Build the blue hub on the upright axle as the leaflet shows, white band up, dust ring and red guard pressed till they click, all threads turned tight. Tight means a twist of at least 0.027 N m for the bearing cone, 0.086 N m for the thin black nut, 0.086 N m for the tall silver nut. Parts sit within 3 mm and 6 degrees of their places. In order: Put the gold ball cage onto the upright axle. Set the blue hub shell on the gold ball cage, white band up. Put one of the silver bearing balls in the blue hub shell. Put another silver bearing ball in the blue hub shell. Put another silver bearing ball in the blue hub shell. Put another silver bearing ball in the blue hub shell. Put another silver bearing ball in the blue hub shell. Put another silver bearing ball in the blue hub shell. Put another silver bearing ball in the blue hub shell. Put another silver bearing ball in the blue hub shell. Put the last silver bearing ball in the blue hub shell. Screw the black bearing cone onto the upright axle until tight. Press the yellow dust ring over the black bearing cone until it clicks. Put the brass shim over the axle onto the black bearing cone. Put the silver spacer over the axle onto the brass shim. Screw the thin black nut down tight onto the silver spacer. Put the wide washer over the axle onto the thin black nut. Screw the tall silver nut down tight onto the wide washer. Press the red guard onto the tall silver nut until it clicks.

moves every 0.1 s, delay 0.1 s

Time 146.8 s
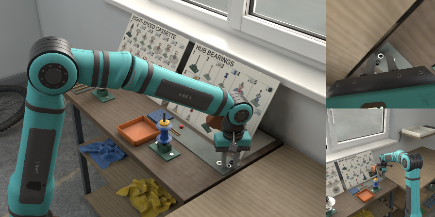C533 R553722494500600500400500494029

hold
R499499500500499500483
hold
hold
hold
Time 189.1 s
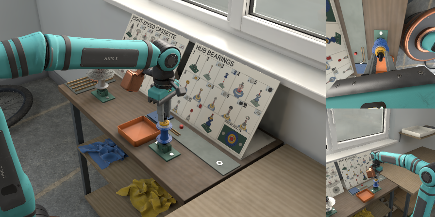C533 R498689519500600500446500416024

hold
hold
R499499500
hold
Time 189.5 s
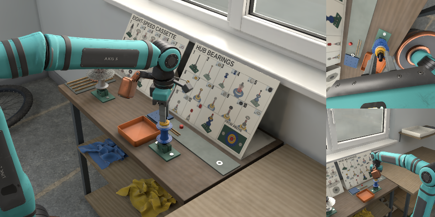C533 R498689519500600500472500404024

R499499500500500500476
hold
hold
hold
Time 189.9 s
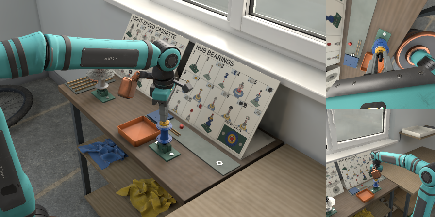C533 R498689519500600500472500404016

R499499500500504500500
R499499500500522500500
R499499500500544500500
R499499500500562500500
R499499500500571500500
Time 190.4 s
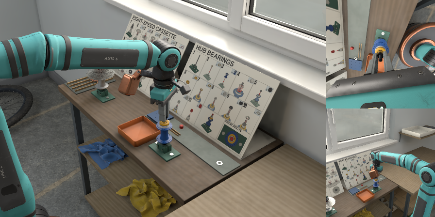C533 R498689519500600500450500413016

R499499500500575500500
R499499500500576500500
R499499500500576500500
R499499500500576500500
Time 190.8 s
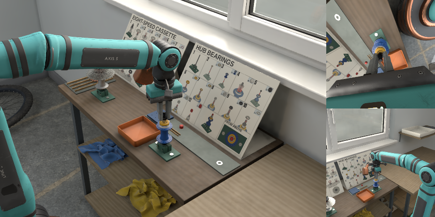C533 R498689519500600500404500473016

R499499500500576500500
R499499500500577500500
R499499500500577500500
R499499500500577499500
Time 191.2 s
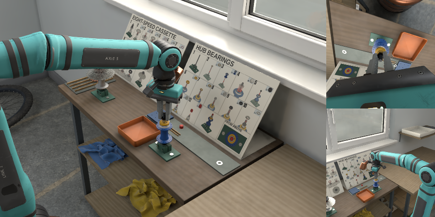C533 R498689519500600500413500550016

R499499500500576499500
R498499500500576499500
R498499500500576499500
R498499500500577500500
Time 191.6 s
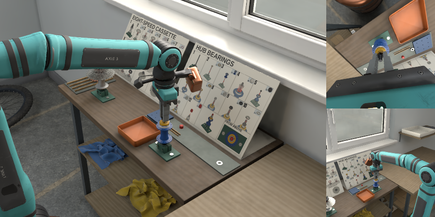C533 R498689519500600500474500597016

R498499500500577500500
R498499500500577500500
R498499500500577500500
R498499500500577500500
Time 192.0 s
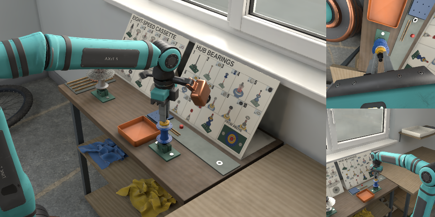C533 R498689519500600500551500586016

R498499500500577500500
R498499501500573500500
R499499501500555500500
R499499501500534501500
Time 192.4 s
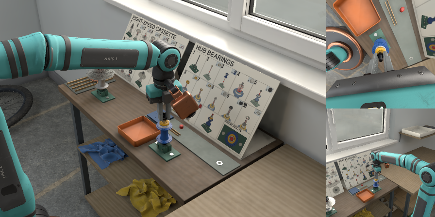C533 R498689519501600500597499525016

hold
hold
hold
R499499500501501500500
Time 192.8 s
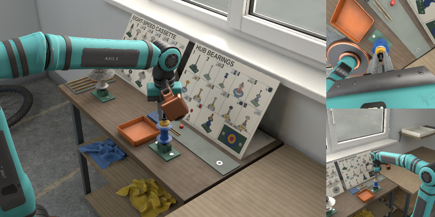C533 R498689519500600499600500506016

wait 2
R499499500501522500500
R499499501501539500500
R499499501500541500500
R499499501500528500500
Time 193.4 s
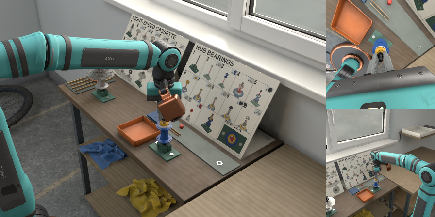C533 R498689519500600500600500492016

R499499500500514500500
hold
hold
hold
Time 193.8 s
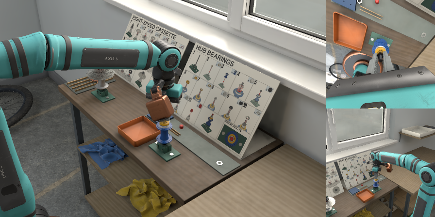C533 R498689519500600500595500469017

R499499500500523500500
R499499500501540500500
R499499500501542500500
hold
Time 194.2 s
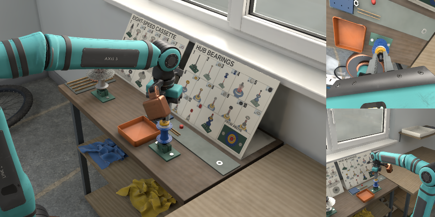C533 R498689519500600500589500455017

hold
hold
R499498500500503500500
hold
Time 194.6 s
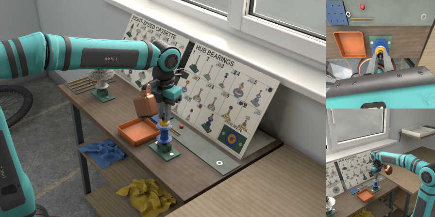C533 R498689519500600500577500436017

hold
hold
R499498500500502500511
hold
hold
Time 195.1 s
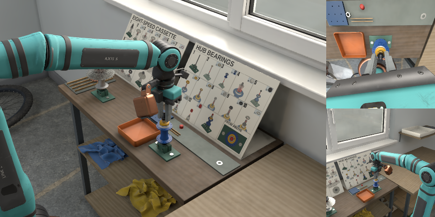C533 R498689519500600500576500435028

hold
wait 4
R499500499
hold
hold
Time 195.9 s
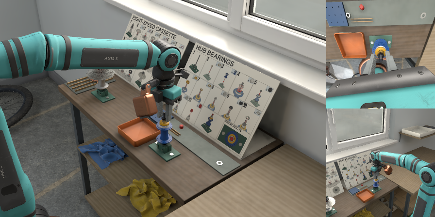C533 R498689519500600500575500434028

R499485499500498500505
R501471499500495500500
R507460497500490500500
R515459493500485500500
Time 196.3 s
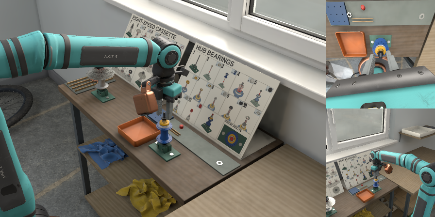C533 R498685519500600500577500436033

R531473487500476500500
R545491482500467500500
R556512478500456500500
R560527476500448500500
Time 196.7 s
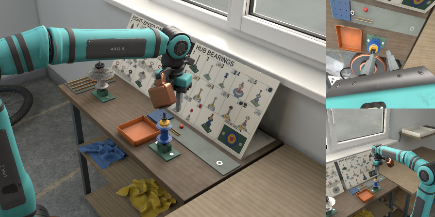C533 R507677515500600500590500457033

R560539475500443499500
R558545476500441499500
R556550477500442499500
R554553478500445499500
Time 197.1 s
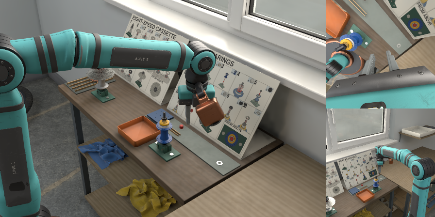C533 R525688508499600500599501513033

R550556479500452499500
R545558481500460498500
R535554484500472498500
R525546489500482498500
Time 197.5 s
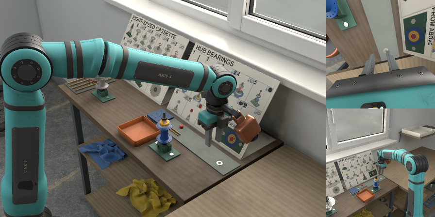C533 R540705502499600500581501559033

R514531493
hold
hold
hold
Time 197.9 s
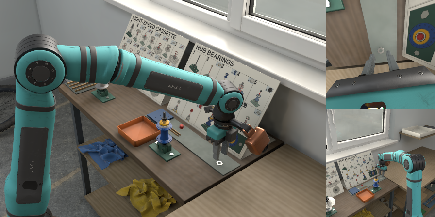C533 R545715500500600500573500568033

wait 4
R499499501
hold
hold
R499508501
R499517501
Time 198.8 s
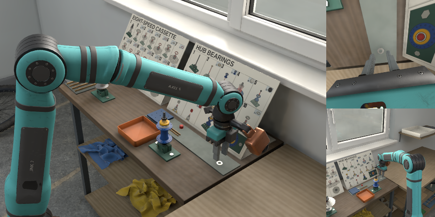C533 R545715500500600500573500568033

R499523501
R499521500
R499514500
hold
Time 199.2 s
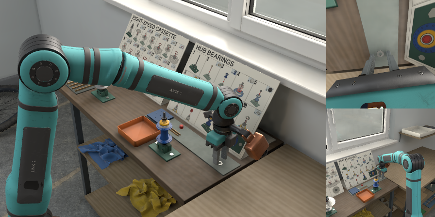C533 R546721500500600500573500568033

hold
hold
R499500500500500500497
hold
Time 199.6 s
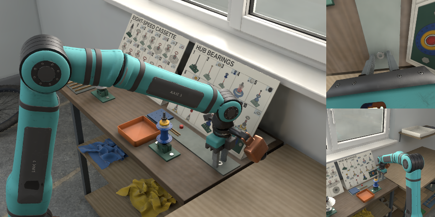C533 R545723500500600500573500568033

R499500500500500500497
hold
R499499500500500500497
hold
